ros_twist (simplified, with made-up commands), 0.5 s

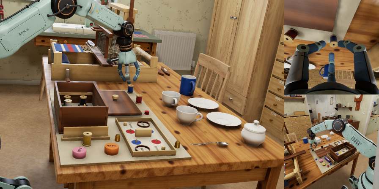R 643 176 83, 23 0 -97, 48 87 12, 37, tips 0 -27 147, 23 14 146, -23 13 147. Base. Camera -51 -1200 524, 47 83 -31, 88 -45 12

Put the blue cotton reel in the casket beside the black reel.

twist: {linear: {x: 0.028, y: 0.012, z: -0.014}, angular: {x: -0.01, y: -0.01, z: 0.00}}
gripper: {position: 0.038}
thumb: {thumb_x: 0.000, thumb_y: 0.000, thumb_z: 0.000}
index: {index_x: 0.000, index_y: 0.000, index_z: 0.000}
middle: {middle_x: 0.000, middle_y: 0.000, middle_z: 0.000}
cmd_vel: {linear: {x: 0.000, y: 0.000}, angular: {z: 0.000}}
